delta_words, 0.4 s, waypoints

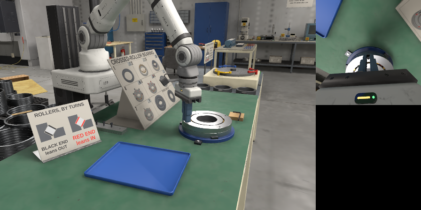R 102 324 828, 0 100 1, -38 -1 93, 8. Base. Camera 389, 0 31 95, 100 1 0

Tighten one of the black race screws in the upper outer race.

R right 1 down 2 cw 50 open 15 B500500500
